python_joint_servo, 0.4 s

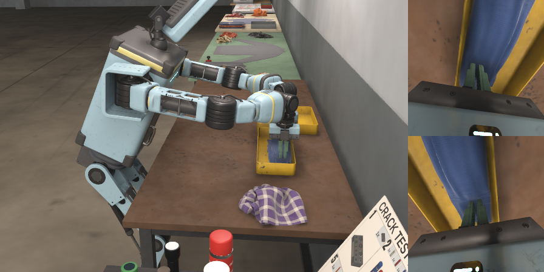R joints 109 20 -91 70 -94 85 -40, 599 -125 30, 0 0 -100, 100 0 0, 7. L joints 102 4 -77 56 72 -93 -40, 605 30 30, 0 0 -100, -100 0 0, 6. Torso joints 418. Base. Camera 493 -1640 701, -12 92 -37, 99 12 -1
right.servo_j([1.906, 0.357, -1.586, 1.222, -1.646, 1.488, -0.700])
right.gripper.move(0.007)
left.servo_j([1.788, 0.070, -1.341, 0.976, 1.261, -1.618, -0.700])
left.gripper.move(0.006)
torso.move(0.418)
base.move(0.000, 0.000, 0.000)

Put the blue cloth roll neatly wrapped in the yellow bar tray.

right.servo_j([1.894, 0.367, -1.593, 1.247, -1.658, 1.474, -0.682])
right.gripper.move(0.008)
left.servo_j([1.771, 0.084, -1.346, 1.010, 1.252, -1.610, -0.679])
left.gripper.move(0.008)
